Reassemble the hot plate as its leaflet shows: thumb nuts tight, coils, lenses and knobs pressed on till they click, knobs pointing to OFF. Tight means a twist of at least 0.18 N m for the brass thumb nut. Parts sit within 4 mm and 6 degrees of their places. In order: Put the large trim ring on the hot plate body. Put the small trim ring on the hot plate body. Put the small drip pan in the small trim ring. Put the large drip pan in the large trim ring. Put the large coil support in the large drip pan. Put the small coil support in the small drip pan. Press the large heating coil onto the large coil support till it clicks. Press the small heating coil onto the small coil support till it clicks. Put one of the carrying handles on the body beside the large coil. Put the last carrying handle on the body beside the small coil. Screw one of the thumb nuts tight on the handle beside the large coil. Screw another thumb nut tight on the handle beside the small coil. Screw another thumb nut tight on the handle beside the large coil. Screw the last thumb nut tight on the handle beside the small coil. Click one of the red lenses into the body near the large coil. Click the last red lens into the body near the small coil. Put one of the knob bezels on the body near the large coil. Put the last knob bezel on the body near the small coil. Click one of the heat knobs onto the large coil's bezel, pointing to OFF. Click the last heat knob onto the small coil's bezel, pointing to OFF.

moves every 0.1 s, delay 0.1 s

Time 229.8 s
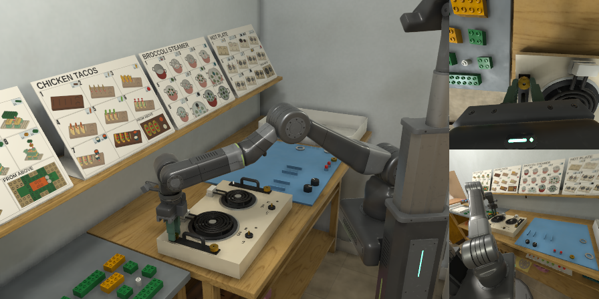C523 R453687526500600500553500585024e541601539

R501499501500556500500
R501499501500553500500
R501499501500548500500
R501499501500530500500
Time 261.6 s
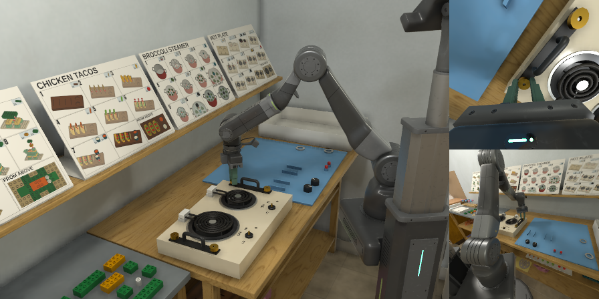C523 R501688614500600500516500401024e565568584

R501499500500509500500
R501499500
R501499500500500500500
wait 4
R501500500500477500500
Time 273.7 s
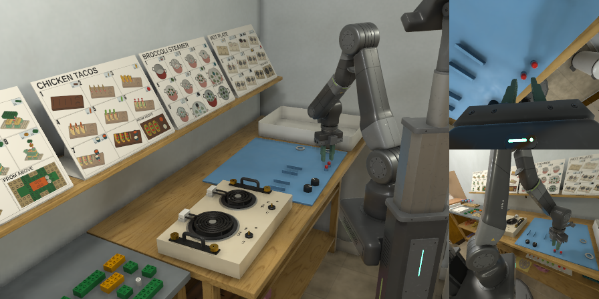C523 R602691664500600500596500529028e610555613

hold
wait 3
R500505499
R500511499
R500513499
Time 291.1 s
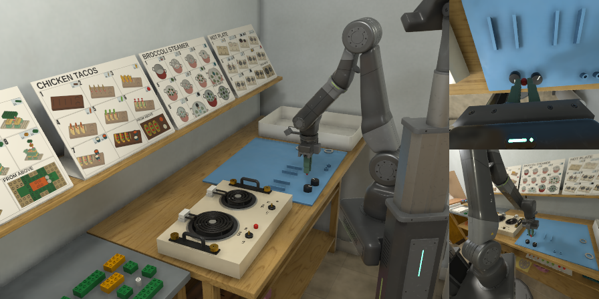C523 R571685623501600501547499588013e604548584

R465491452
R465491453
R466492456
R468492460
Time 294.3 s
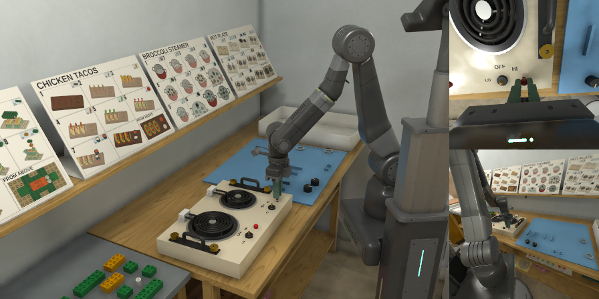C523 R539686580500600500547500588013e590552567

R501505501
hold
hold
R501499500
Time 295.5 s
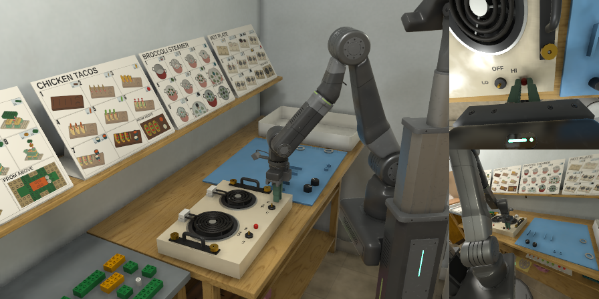C523 R539689580500600500547500588013e588553567

hold
hold
R501504501
R501500501
R501498501
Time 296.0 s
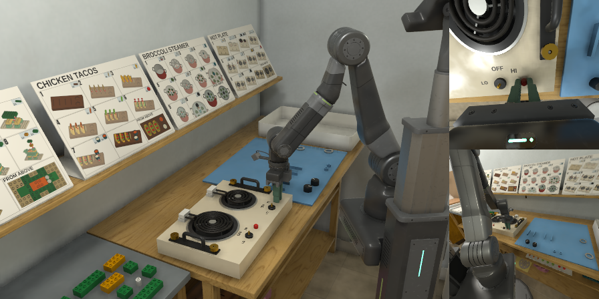C523 R539689580500600500547500588013e588553567

R501495501
hold
hold
R501497500
R500499500500500500514
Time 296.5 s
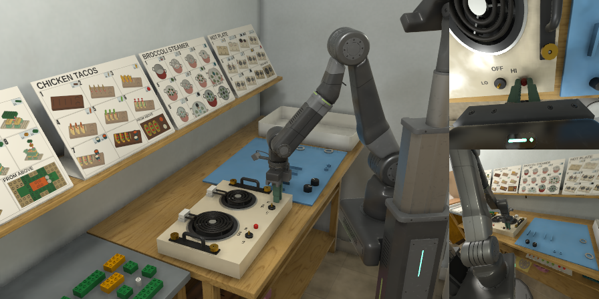C523 R539689580500600500547500588013e588553567

hold
hold
hold
R501500501
hold
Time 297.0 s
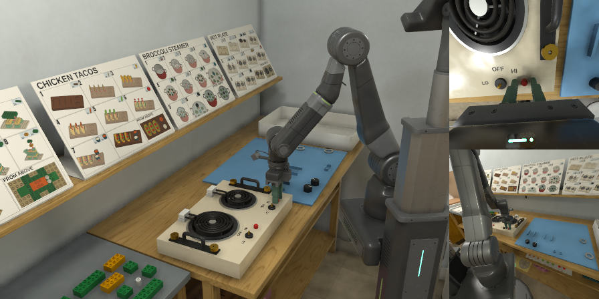C523 R539689580500600500547500588027e588553567

hold
hold
R502490501
R503481504
R506480516500499501500
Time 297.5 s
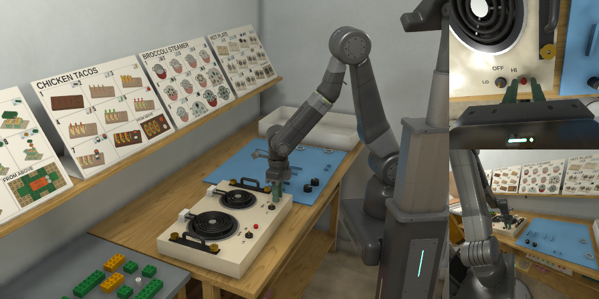C523 R540685581500600500547500588027e592551567

R510484530500498500504
R516491546500498500500
R519498557500497500507
R521503561500497500500
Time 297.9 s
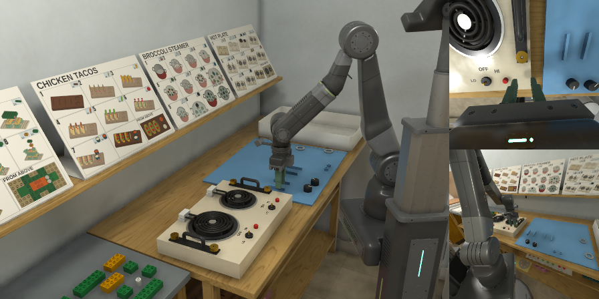C523 R545681599500600499544501590027e597549575

R521504562501497500510
R522504562501497500500
R522504562501496500500
R522505562501496499500
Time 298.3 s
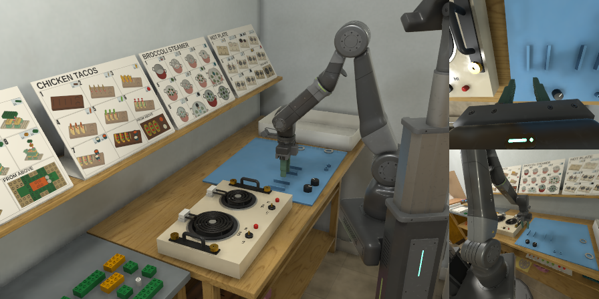C523 R553683625499600499539501592037e596551587

R522505562501497499505
R521504562501497500500
R521504562501497500503
R522504562501497500500
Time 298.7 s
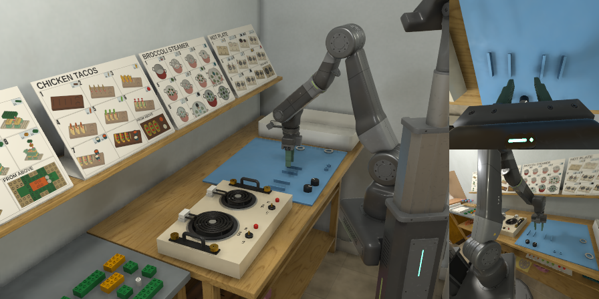C523 R561685652500600499535501594045e595555602

R522505562501497500503
R522504562501496499500
R521504562501496499500
R521504562501497500500
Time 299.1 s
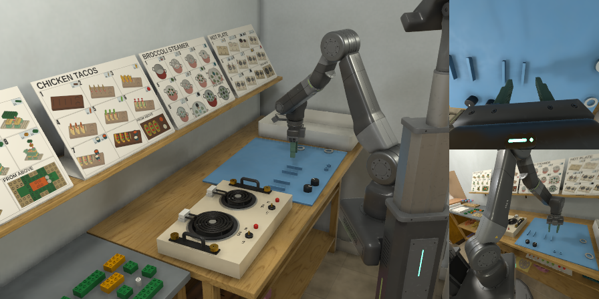C523 R569686675500600499531501595048e595560614

R521505561501497500505
R520504557501497500500
R518503552501497500500
R516502546501498500500
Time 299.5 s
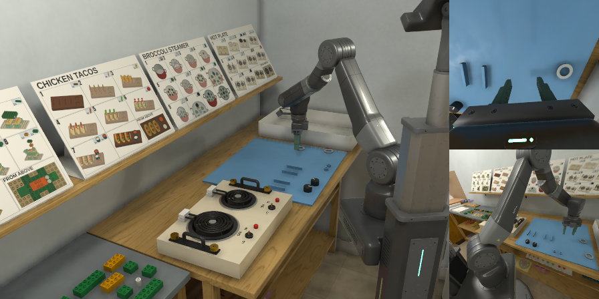C523 R577688701500600499526501596053e597570631

R515503541501498500504
R513504535501498500500
R511505530501498500500
R508506523
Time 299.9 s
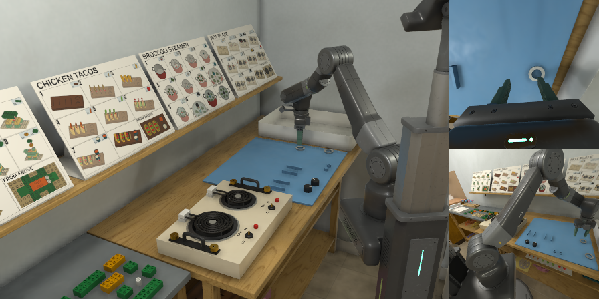C523 R583690720500600500523500597057e599581644

R506508516
R504509508
R502509503
R501505501
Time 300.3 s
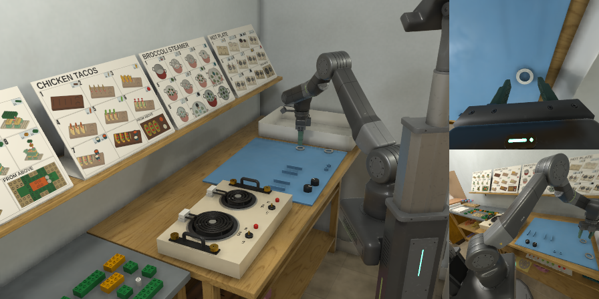C523 R584694725500600500523500597057e599585648

hold
hold
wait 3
R500499498500499500500
hold
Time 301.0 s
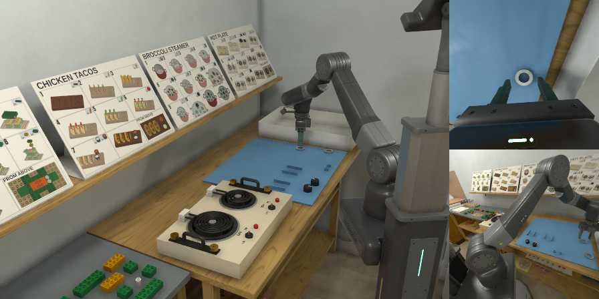C523 R584695725500600500522500598057e599585648

R500499498500500500500
R501499499
hold
R501500499
R501505499
R502509499
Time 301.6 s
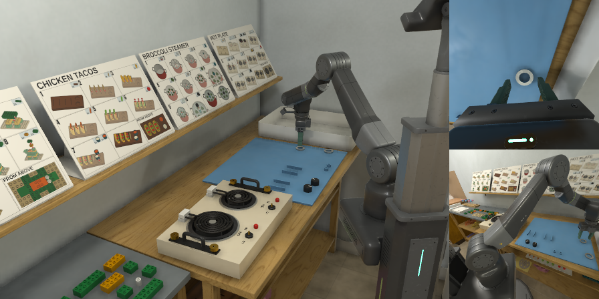C523 R584695725500600500522500598057e599585648

R502512500
R501511499
R501510499
R501507499
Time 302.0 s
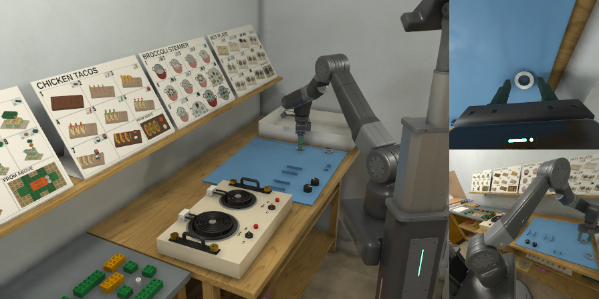C523 R584700725500600500522500598057e598588650

R501504499
hold
R500499499
R500498499500500500460
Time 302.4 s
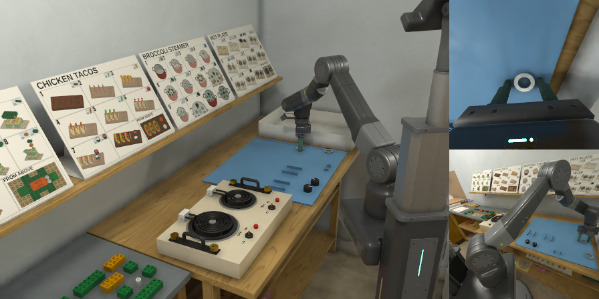C523 R584702725500600500522500598057e598589651

R501499499500500500460
R501499499500500500460
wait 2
R500499499500500500460
R501499500500500500490
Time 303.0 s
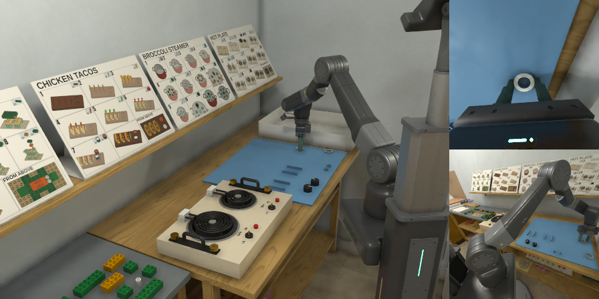C523 R584702724500600500522500598043e598589651

R501499500500500500490
R501499499501500500490
hold
R500499499500500500500
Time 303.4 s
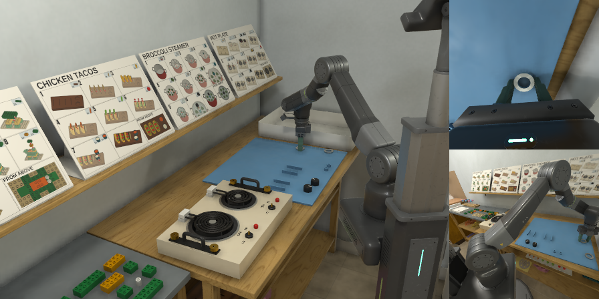C523 R584702725500600500522500598043e598589651

hold
R501499499
hold
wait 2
R500491497
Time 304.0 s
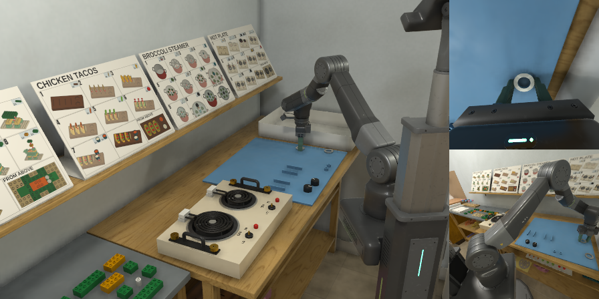C523 R584702725500600500522500598043e598589651

R498483492
R491482476
R485487460500498500500
R480490448
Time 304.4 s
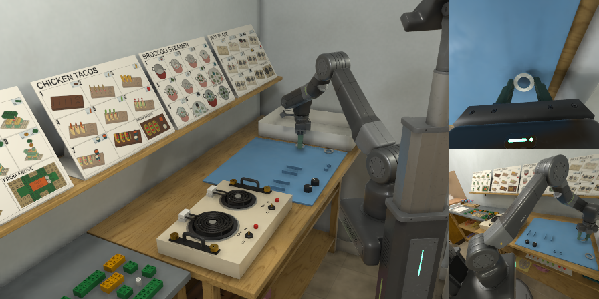C523 R583697720500600500522500597043e598584646

R478491442500498500500
R477492439499498500500
R477492438499497500500
R476492438
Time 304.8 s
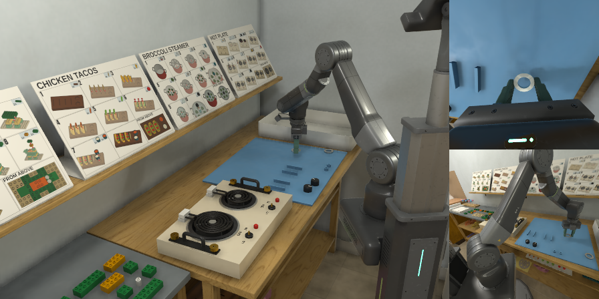C523 R574693696500600501519499598043e594571631

R476491438500498501500
R477491439500497501500
R477491439499497500500
R477492439499498500500
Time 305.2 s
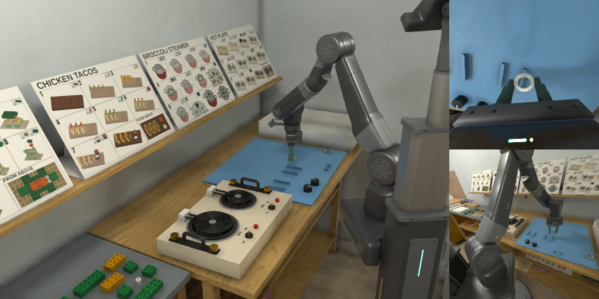C523 R564690670500600501515499599043e591562614

R477492439499498500500
R477491438499497500500
R476491439
R476491439500498501500
